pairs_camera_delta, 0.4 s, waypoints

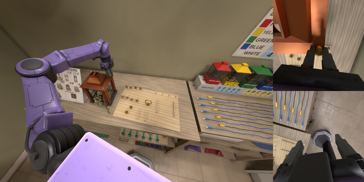R 612 125 278, 0 64 77, 32 72 -61, 94. L -211 -135 723, 0 64 77, 34 -72 60, 24. Base. Head 26 50. Camera 693, 0 -64 -77

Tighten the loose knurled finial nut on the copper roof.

R: position x=+0 y=+0 z=+0 | L: position x=+0 y=+1 z=-1 rotation rx=+0.0 ry=+39.4 rz=+47.0 grip=-24 | base forward=+0 left=+0 turn_left=+0.0
